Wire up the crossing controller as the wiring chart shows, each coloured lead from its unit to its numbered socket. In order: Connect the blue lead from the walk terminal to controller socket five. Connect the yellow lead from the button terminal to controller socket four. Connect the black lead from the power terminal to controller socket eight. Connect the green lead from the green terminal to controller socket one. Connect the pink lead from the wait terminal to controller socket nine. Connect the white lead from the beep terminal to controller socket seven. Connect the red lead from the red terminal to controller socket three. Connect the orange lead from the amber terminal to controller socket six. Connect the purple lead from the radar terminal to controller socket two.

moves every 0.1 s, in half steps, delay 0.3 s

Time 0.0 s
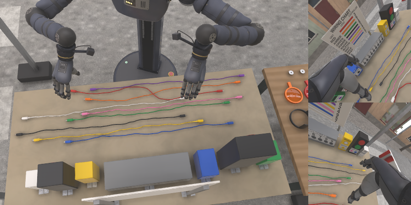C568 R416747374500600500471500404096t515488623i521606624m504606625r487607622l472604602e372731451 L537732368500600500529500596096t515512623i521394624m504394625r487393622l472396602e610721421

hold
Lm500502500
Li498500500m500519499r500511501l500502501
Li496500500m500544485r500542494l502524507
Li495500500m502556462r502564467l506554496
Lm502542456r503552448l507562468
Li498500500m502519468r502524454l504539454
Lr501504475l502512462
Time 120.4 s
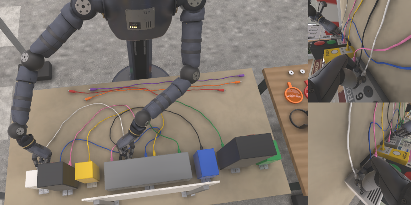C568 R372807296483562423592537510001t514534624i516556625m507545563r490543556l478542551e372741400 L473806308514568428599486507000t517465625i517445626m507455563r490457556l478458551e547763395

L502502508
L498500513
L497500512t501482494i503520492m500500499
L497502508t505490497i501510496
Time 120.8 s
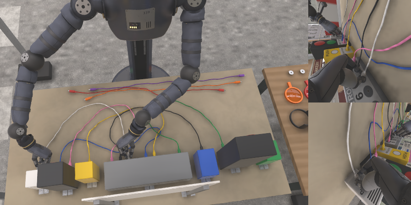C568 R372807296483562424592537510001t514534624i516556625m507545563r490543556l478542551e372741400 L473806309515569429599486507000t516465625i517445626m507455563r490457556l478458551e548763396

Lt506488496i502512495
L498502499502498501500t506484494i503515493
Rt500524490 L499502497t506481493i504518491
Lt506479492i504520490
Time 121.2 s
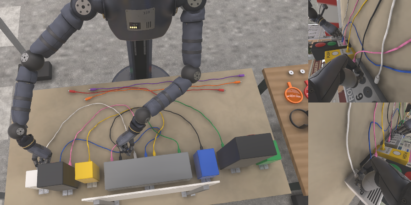C568 R372807296483562424592537510001t514534624i516556625m507545563r490543556l478542551e372741400 L473805311515569429599486507000t511459623i517452624m507455562r490457556l478458551e549765397

hold
Lt505487495i502512494m500499498r500499498l500499498
L501504496t505496499i501504499
L502504494t504501500i499499500m499500500r500500499l500500499
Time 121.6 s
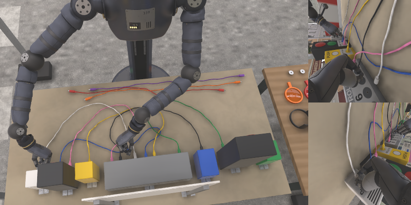C568 R372807296483562424592537510001t514534624i516556625m507545563r490543556l478542551e372741400 L473805312515569430599486508000t511459623i517453624m507455562r490457556l478458551e548765397

Li497499500m500501504r500501503l501501503
Lm500502505r500502504l501502504
R499502497500500500500 Lm500501505r500501504l501502504
Lr500501503
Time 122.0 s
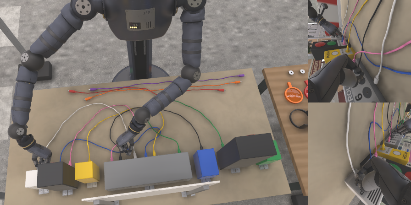C568 R372807296483562424592537510001t514534624i516556625m507545563r490543556l478542551e372741400 L473806311515569430599486508000t512460623i518451625m506454561r490456554l478458549e548765397

Lm500500502
Ll500500501
hold
Lm500500501
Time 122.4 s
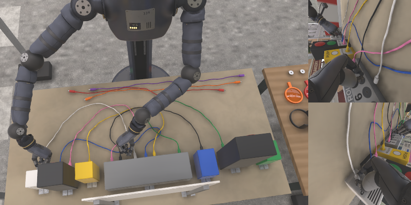C568 R372807296483562424592537510001t513534624i516556625m507545563r490543556l478542551e371741401 L473806311515570430599486508000t512461623i518451625m506456567r490458559l479460554e548765397

R500502500
R498504506t501518494i503482493
Rt501506498i501494498
Rt501499500i500501500 Lr500500501
Rt501498500i500502500
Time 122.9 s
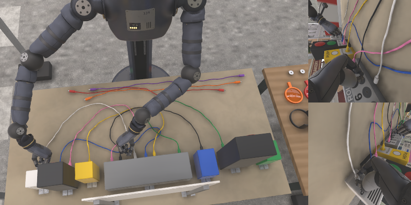C568 R372807296483562423592537509001t512534624i516556625m507545563r490543556l478542551e371741401 L473806311515570430599486508000t512461623i518451625m506456568r490458560l478460554e548765397

Rt501497500i500503500
Rt501496500i499504500
Rt502495500i499506499m500498503r500498504l500498504
R500498500t502498500m500497505r500499504l500499503
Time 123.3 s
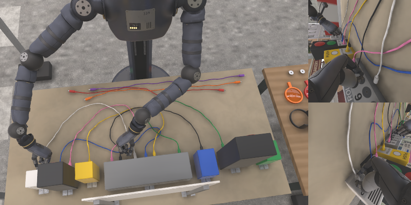C568 R372808297483562423592537510005t512532624i516558626m507545563r490543556l478542551e371741402 L473806311515570430599486508000t512461623i518451625m506456568r490458561l478460555e548765397

Ri500503500m500500506r500498507l501498506
Rt501501500m500500504r500500504l500499503
Rm500500503r500500504l500500503
Rm500500502r500500502l500500502
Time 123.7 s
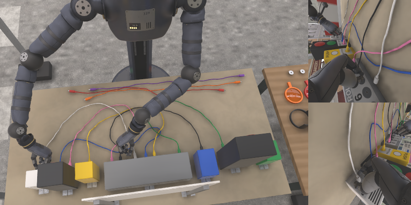C568 R372808297483562424592537510011t514527624i515563625m507543565r490542559l478540553e371741402 L473806311515570430599486508000t512461623i518451625m506456568r490458561l478460555e548765397

Rm500500502r500500502 Li500501500
Rm500500502
Rm500500502r500499501l501500501
R501500503m499500502r500499501
R499498509502500501500m499500502
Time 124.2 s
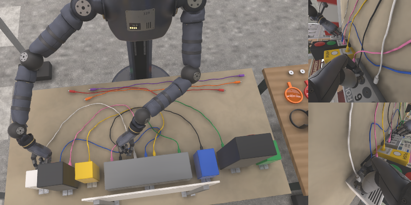C568 R372808297483562424592537510011t514528624i515565626m507543571r490541564l478540558e371741402 L473806311515570430599486508000t512461623i518451625m506456568r490458561l478460555e548765397

R498498518504500501500r500500501l500500501
R499498519m500501502
R499498516
hold
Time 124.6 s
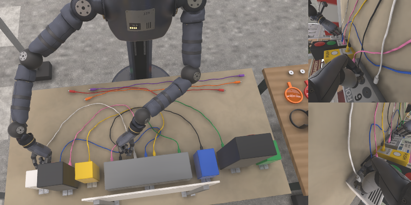C568 R372808298483563424592537510011t514528624i515565626m506543573r490540565l479540559e370740403 L473806311515570430599486508000t512461623i518451625m506456568r490458561l478460555e548765397

hold
Rt501501501i500497500
R501500498i499500500
hold
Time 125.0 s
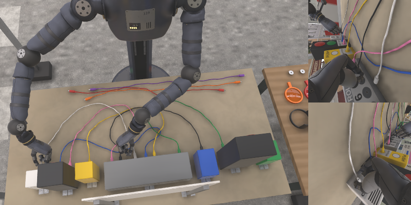C568 R372807301483564425592537510011t514528624i515565626m506544574r490541566l479540560e368739405 L473806311515570430599486508000t512461623i518451625m506456568r490458561l478460555e548765397

Ri500501500
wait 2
R501496496
R500494493
R501494491
R500496493
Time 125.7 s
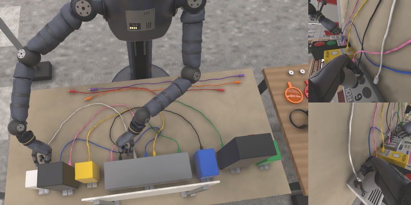C568 R372808301483564425592537510010t515529625i515564626m506544575r490541566l479540560e368739405 L473806311515570430599486508000t512461623i518451625m506456568r490458561l478460555e548765397

hold
hold
hold
R503502507
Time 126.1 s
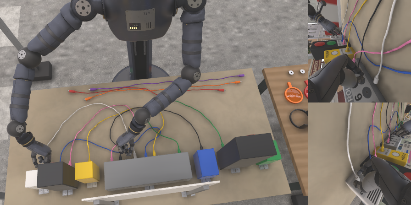C568 R372806299483564425592537510010t515529625i515564626m506544575r490541566l479540560e369739403 L473806311515570430599486508000t512461623i518451625m506456568r490458561l478460555e548765397

R502504511
R499506512
R499504512
R500502507
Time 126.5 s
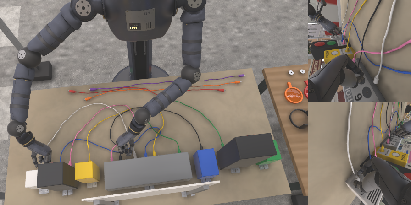C568 R372807300483564425592537510010t515529625i515564626m506544575r490541566l479540560e368739404 L473806311515570430599486508000t512461623i518451625m506456568r490458561l478460555e548765397

hold
hold
Rt500504500i500496500
Rt500506499i500495499m500500499r500500499
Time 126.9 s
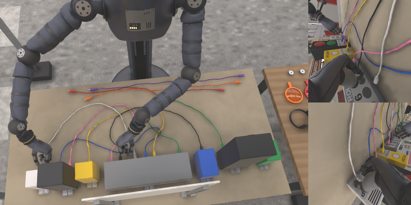C568 R372808301483564425592537510010t515529625i515564626m506544575r490541566l479540560e367739406 L473806311515570430599486508000t512461623i518451625m506456568r490458561l478460555e548765397

Rt500503500i500497500r500499500
hold
Rt500503500i500497500
Rt500506500i501495500m500500501
Ri501494500r500501500
Ri501495500
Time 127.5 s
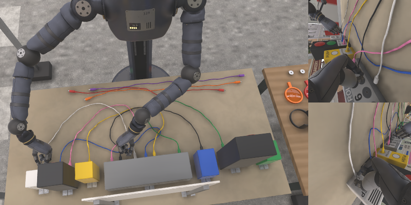C568 R372808301483564425592537510004t515533625i516561626m506544574r490540566l479540560e367739406 L473806311515570430599486508000t512461623i518451625m506456568r490458561l478460555e548765397

Rt500500499i501494500
Rt500507498i501493498m500500499
Rt501514495i502488495m500500497r500500497l500500498
Rt501520494i502484493l501500497
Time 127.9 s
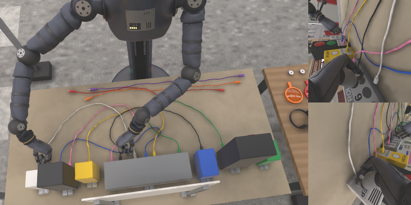C568 R372808301483564425592537510000t515537625i516556626m506544575r490540566l479540560e367739406 L473806311515570430599486508000t512461623i518451625m506456568r490458561l478460555e548765397

Rm500500497r500500497
Rm500500497r500500497l501501497
Rm500500497r500500497
R501496498m500500497r500500497l500500498
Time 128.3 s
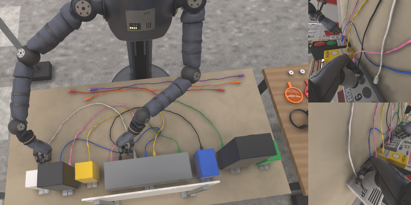C568 R372808301483564425592537510000t515538624i516555626m506544572r490540564l479540558e367739406 L473806311515570430599486508000t512461623i518451625m506456568r490458561l478460555e548765397

R501494496m500500497r500500497l500500498
R501494491
R502494489m500500497r500501497l500501498
R503494485
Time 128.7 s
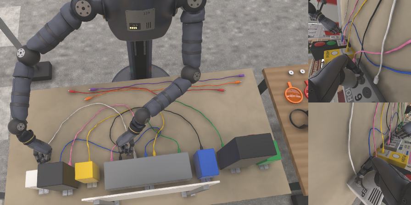C568 R372807302483564425592537510000t515539625i516555626m506544569r490540561l479540555e367739406 L473806311515570430599486508000t512461623i518451625m506456568r490458561l478460555e548765397

R502494479m500500497l500501498
R503494473497500501500
R505496472m500501498r499501499
R503496473
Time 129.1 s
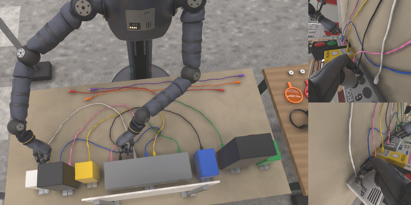C568 R372807301483564425592537511000t516539625i516555626m506544566r490541558l479541553e368739405 L473806311515569430599486508000t512461623i518451625m506456568r490458561l478460555e548765397

R505496474 L502502497
R503498485
R501502496
R501502496
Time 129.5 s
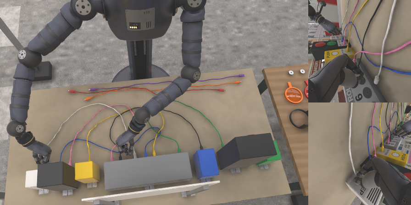C568 R372806299483564425592537511000t518539625i516555626m506545563r490542557l478542551e369739403 L473806312515569430599486508000t512461623i518451625m506456568r490458561l478460555e548765397

hold
R502500494 L498500499
L498502499
Rr500501499
